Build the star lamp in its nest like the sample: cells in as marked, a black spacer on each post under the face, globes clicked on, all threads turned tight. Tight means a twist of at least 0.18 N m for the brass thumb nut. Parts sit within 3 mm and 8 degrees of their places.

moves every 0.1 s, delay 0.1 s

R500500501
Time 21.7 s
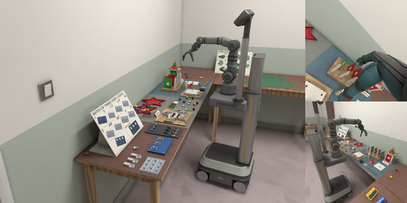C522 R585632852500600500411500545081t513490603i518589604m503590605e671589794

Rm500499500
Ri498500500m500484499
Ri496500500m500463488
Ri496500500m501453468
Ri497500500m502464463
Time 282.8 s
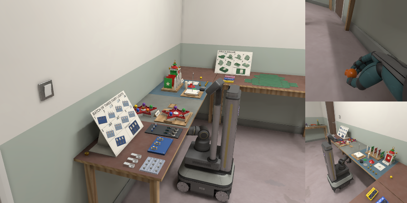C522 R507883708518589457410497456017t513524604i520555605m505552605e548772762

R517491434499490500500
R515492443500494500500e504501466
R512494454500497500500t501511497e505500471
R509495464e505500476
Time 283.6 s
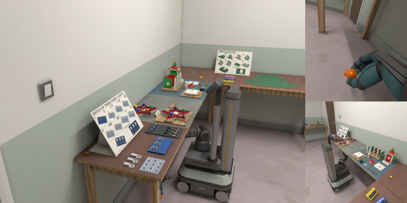C522 R516879676523588460416497446017t513523604i520555605m505551605e550772743

hold
hold
B495501500
B486503500
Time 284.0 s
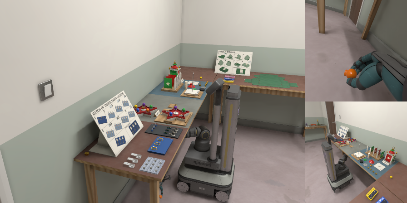C522 R516879676523588459416497446017t513523604i520555605m505551605e550772743

B476506500
B467509500
B458511499
B450512499
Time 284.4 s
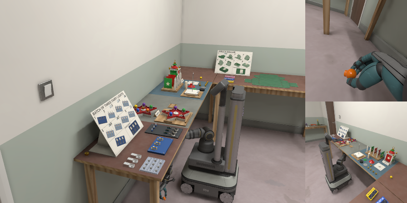C522 R525879669523588459416497446017t513523604i520555605m505551605e558772737

B444513499
B439515500
B436516500
B434516500
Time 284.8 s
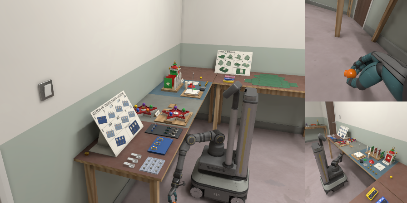C522 R546879655523588459416497446017t513523604i520555605m505551605e578772724

B434516499
B435516499
B437515499
B441514500
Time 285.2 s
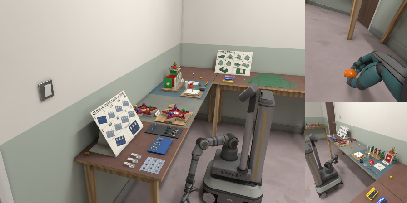C522 R570879639523588459416497446017t513523604i520555605m505551605e602772707

B447513500
B454511500
B462509499
B471507500
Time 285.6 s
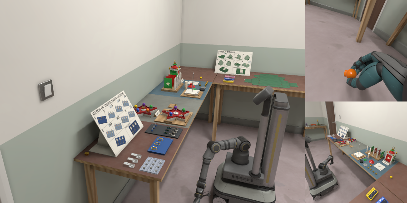C522 R589879626523588459416497446017t513523604i520555605m505551605e622772694

Rt502510498i499494498 B481505500
B491503500
hold
hold
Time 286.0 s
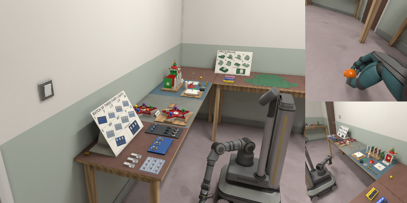C522 R595879622523588459416497446018t513522604i520554605m505551605e630772689

hold
hold
R500499500
R500497500
R500493500e500494500
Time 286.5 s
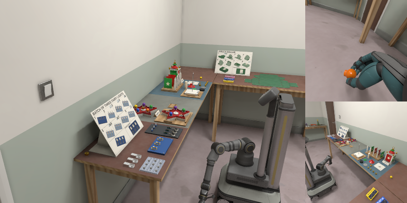C522 R594879622523588459416497446018t514522605i520554605m505551605e630772689

R500488500e500489500
R500484500e500485500
R500481500e500482500
R500477500e500478500
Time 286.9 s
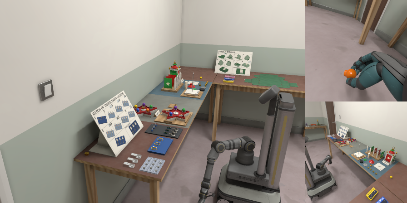C522 R594874622523588459416497446018t514522605i520554605m505551605e630768689

R500473500e500474500
R500471501e500472501
R501472501t500511497i499495498m500496498e500473500
R501475500e500475500
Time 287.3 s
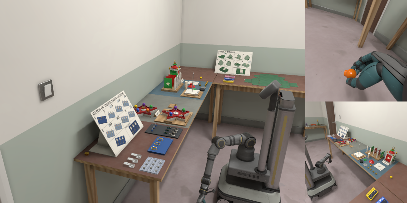C522 R594864622523588459416497446018t514522605i520554605m505551605e630759689

R500475500e500476500
R500475500e500476500
R500476500e500477500
R500478500e500479500
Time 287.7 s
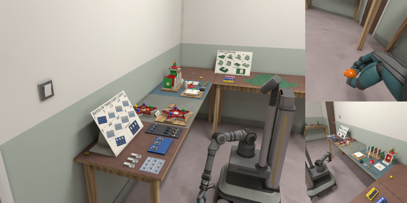C522 R594855622523588459416497446018t513523604i520555605m506551605e630749689

R500478500e500479500
R500478501e500479500
R500479500e500480500
R500480500e500481500
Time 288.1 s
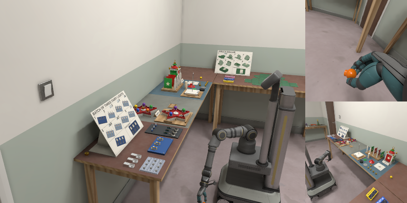C522 R594847622523588459416497446018t513523604i520555605m506551605e630741689

R500480500e500481500
R500481501e500481500
R500480501e500480500
R500478500e500479500
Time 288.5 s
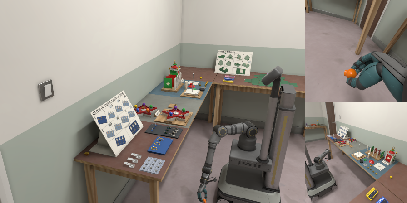C522 R594839622523588459416497446018t513523604i520555605m506551605e630734689

R500477500e500478500
R500477500e500478500
R500477500e500478500
R500478500e500478500
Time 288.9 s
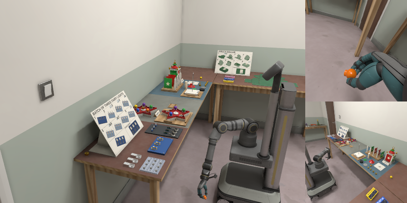C522 R594831622523588459416497446018t513523604i520555605m506551605e630726689

R500476500e500477500
R500476501e500477500
R500478501e500478500
R500478501e500478500
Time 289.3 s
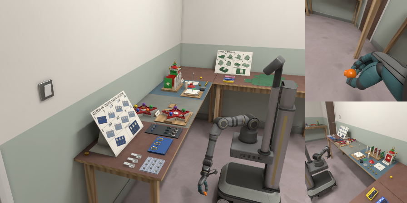C522 R594822622523588459416497446018t513523604i520555605m506551605e630717689

R500475500e500476500
R501475500e500476500
R500476500e500477500
R500476500e500477500
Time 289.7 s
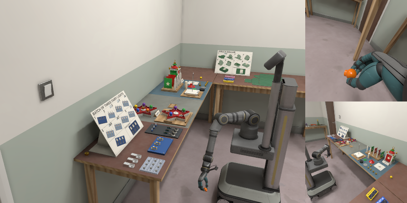C522 R594814622523588459416497446018t513523604i520555605m506551605e630708689

R500476500e500477500
R500477501e500477500
R500476501e500476500
R500475501e500476500
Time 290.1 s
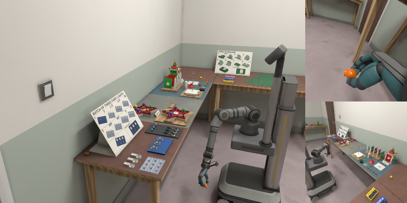C522 R594805622523588459416497446018t513523604i520555605m506551605e630699689

R501478500t500510498m499494498e500478500
R500482500e500482499
R500486500e500486499
R500490501
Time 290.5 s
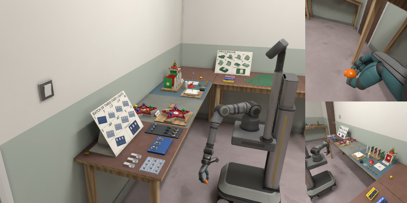C522 R594797622523588459416497446017t513523605i520555605m505551605e630691689

hold
hold
hold
hold
R498485505
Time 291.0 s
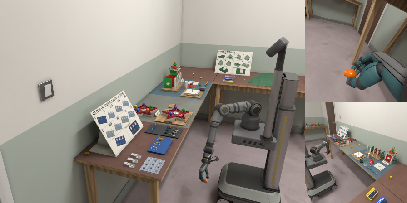C522 R594796622523588459416497446017t513522605i520555605m505551605e630689689

R497469510
R495451515501501501500
R494441519502501501500t500512497m500495497
R494434521506504503500t501513496i499494498m500494496
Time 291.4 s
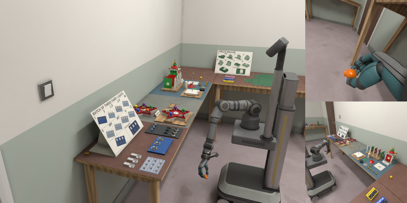C522 R593786625522589459416497447017t513522605i520555605m505551605e630680692

R494431522510507505500t501515495i499493498m500493496
R495429521514509507500
R494429521517510508500
R494428521519512508500t501515496
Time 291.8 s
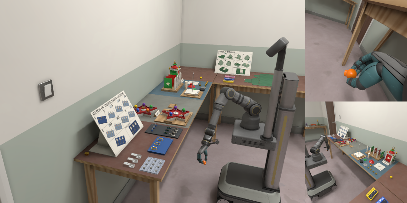C522 R590761633514594468412497453017t513523604i520555605m505551604e640655693

R494428520520513508500
R494428520521513508500
R494428519522514507500e547476494
R493428519523514506500e534483501
